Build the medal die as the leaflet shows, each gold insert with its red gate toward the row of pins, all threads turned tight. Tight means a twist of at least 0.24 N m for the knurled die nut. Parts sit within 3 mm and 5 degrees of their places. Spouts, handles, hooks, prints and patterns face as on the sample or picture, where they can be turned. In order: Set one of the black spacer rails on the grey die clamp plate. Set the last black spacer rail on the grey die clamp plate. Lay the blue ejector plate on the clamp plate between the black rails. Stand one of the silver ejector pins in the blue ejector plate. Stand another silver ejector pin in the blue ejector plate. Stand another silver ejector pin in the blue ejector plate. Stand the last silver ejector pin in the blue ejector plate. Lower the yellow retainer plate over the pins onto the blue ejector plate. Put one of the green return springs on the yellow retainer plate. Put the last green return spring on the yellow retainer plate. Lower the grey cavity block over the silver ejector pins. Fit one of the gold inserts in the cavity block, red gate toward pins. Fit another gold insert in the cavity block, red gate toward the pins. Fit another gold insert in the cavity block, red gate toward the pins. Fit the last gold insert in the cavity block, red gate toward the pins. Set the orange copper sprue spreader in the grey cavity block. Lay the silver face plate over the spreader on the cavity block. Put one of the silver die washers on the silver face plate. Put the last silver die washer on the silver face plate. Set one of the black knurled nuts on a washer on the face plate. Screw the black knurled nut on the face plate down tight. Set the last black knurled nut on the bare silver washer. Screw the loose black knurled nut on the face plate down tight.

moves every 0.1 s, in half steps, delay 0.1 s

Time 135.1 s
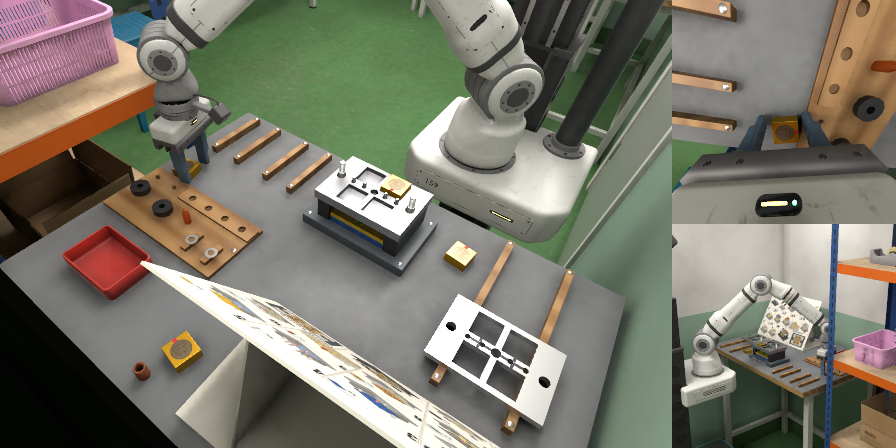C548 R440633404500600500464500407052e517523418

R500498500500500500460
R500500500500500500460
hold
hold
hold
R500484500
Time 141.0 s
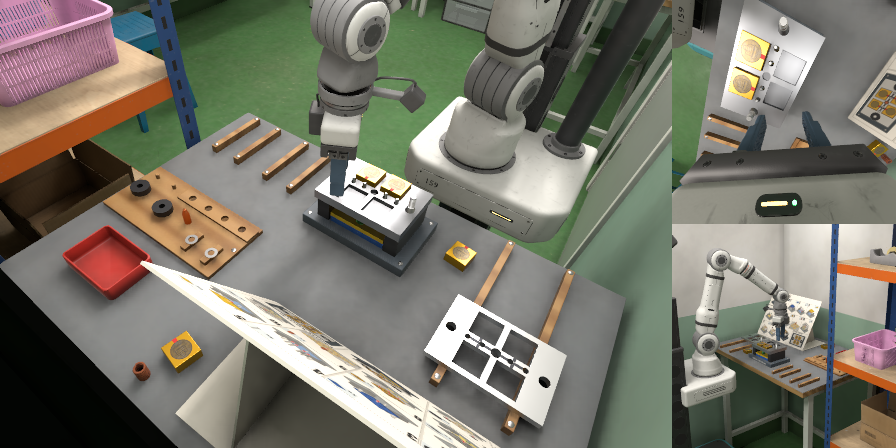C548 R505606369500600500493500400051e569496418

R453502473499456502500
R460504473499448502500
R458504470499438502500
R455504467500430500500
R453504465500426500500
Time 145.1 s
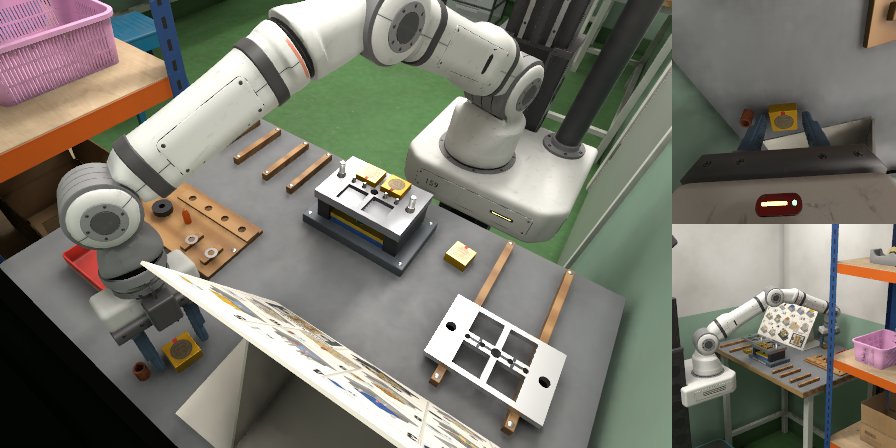C548 R455633313517597481573501568051e516547377

R500500500500500500460
R500500500500500500460
hold
hold
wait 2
R501480502500502500500
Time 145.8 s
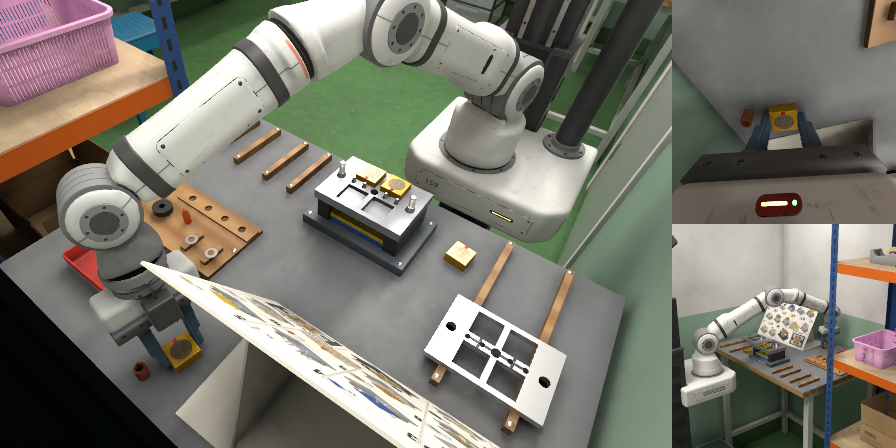C548 R455633312517597481573501568038e516547377

R503460505500506500500
R507446512500510500500
R511446521500514500500
R520452534500518500500
R532462550500522500500
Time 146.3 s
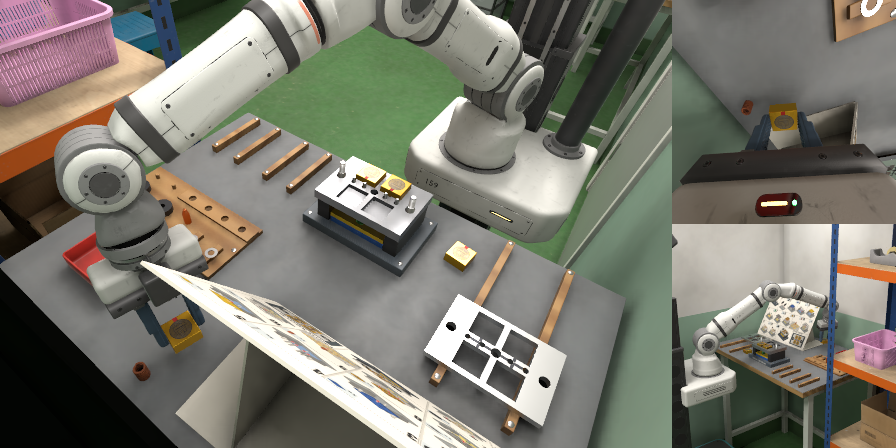C548 R457622316515597479579501561037e519539380

R544472569500526500500
R550478584500530500500
R548482579500532500500
R540486562501532498500
R536490551501534498500
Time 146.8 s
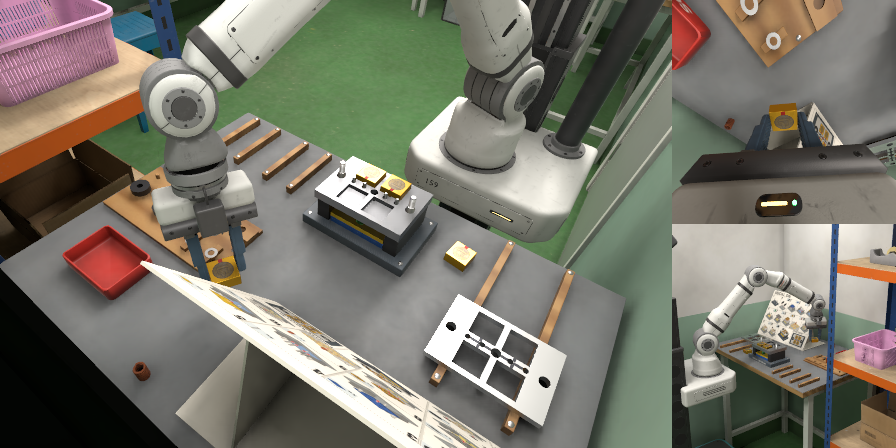C548 R469616335508597475592502538037e532518394

R535490548500536500500
R539488547502538501500
R540488546502538499500
R541488542501538498500
R543488542500538500500
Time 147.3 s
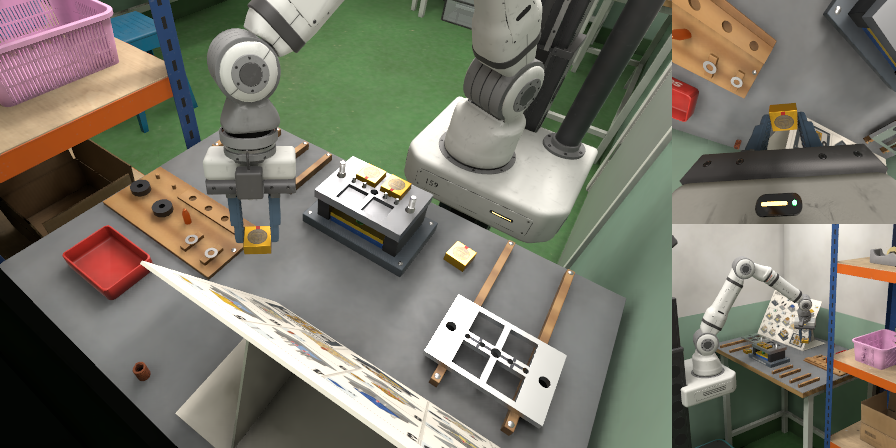C548 R479613347500597474600501504037e544507404

R545488541500538500500
R548488539500538500500
R550488540500534500500
R556488539500532500500
R569486545501532498500
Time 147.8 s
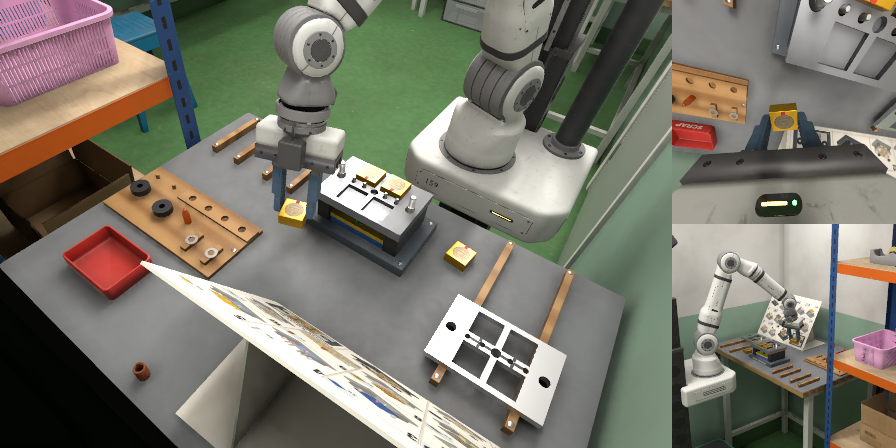C548 R492610358491596475595501469037e559499413

R581484552501534498500
R581484552500532500500
R569488545500526500500
R544502528501518498500
R521514514501510498500
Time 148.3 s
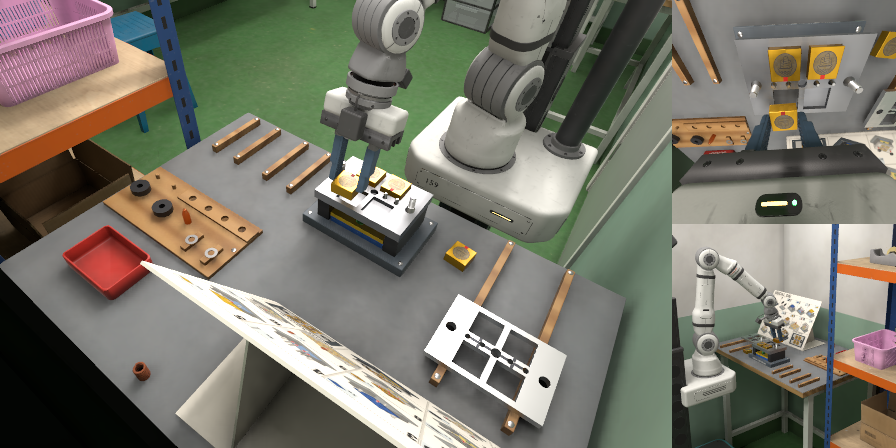C548 R512607371484596478583501444037e579494427

R505514503
R502508501
R500502500
hold
hold
R500500500
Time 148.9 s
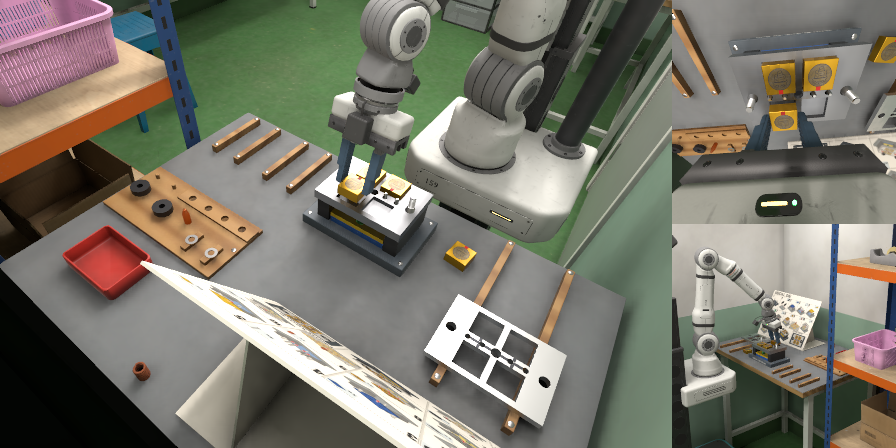C548 R513610371485596479581500442037e580494427

R500506500
R500510500
R500510500
R500508500
R499508502
